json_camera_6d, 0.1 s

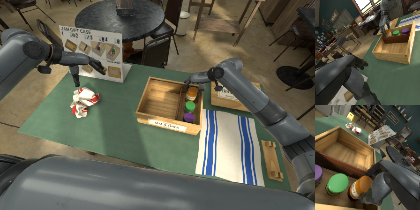R 196 -80 690, 0 53 85, -86 -43 28, 47, tips 16 14 124, 26 77 125, 6 77 125, -13 42 56. L -298 -122 553, 0 53 85, -74 57 -35, 96, tips 17 13 122, 29 -106 123, 6 -107 125, -18 -107 121. Base. Head 8 58. Camera 666, 0 -53 -85
{"right": {"position": [0.196, -0.080, 0.690], "rotation": [-0.515, 0.726, -0.455, -0.857, -0.435, 0.277], "gripper": 0.047, "thumb": [0.016, 0.014, 0.124], "index": [0.026, 0.077, 0.125], "middle": [0.006, 0.077, 0.125], "ring": [-0.013, 0.042, 0.056]}, "left": {"position": [-0.298, -0.122, 0.553], "rotation": [0.668, 0.629, -0.398, -0.744, 0.566, -0.354], "gripper": 0.096, "thumb": [0.017, 0.013, 0.122], "index": [0.029, -0.106, 0.123], "middle": [0.006, -0.107, 0.125], "ring": [-0.018, -0.107, 0.121]}, "base": [0.000, 0.000, 0.000], "head": [0.139, 1.012]}

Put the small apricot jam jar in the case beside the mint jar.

{"right": {"position": [0.197, -0.078, 0.695], "rotation": [-0.515, 0.727, -0.454, -0.857, -0.435, 0.277], "gripper": 0.032, "thumb": [0.020, 0.048, 0.115], "index": [0.024, 0.059, 0.121], "middle": [0.006, 0.059, 0.119], "ring": [-0.013, 0.042, 0.056]}, "left": {"position": [-0.298, -0.122, 0.553], "rotation": [0.668, 0.629, -0.397, -0.744, 0.567, -0.353], "gripper": 0.096, "thumb": [0.017, 0.013, 0.122], "index": [0.029, -0.106, 0.123], "middle": [0.006, -0.107, 0.125], "ring": [-0.018, -0.107, 0.121]}, "base": [0.000, 0.000, 0.000], "head": [0.137, 1.012]}
